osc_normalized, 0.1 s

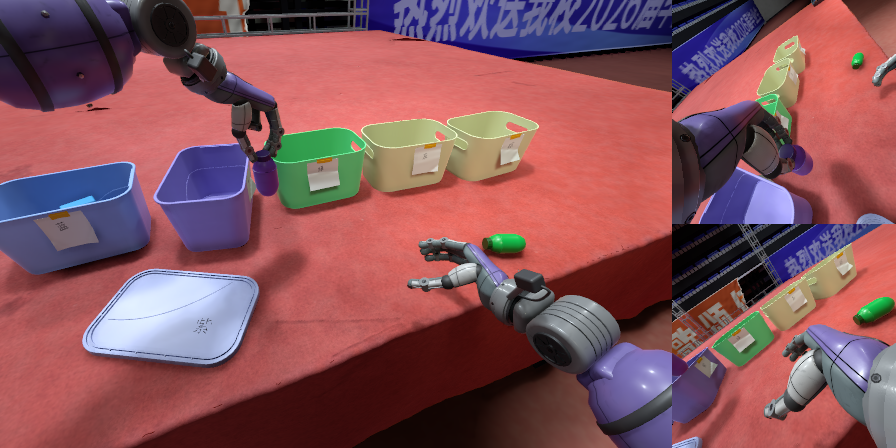R 571 -40 93, 16 91 -39, 98 -18 0, 80, tips 15 -1 124, 21 94 125, 4 94 125, -13 95 122. L 628 266 246, 0 0 -100, -89 46 0, 19, tips 14 -29 124, 24 -64 125, 6 -63 125, -10 -43 56. Camera 183 20 477, 76 19 -63, 24 -97 0

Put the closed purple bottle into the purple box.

[0.005, -0.010, 0.004, 0.000, 0.000, 0.000, -0.66, 0.000, 0.000, 0.000, 0.000, 0.000, 0.000, 0.000, 0.000, 0.000, 0.000, 0.000, 0.000, 0.026, 0.138, 0.021, -0.004, -0.002, 0.036, 0.90, 0.000, 0.000, 0.000, 0.000, 0.000, 0.000, 0.000, 0.000, 0.000, 0.000, 0.000, 0.000]
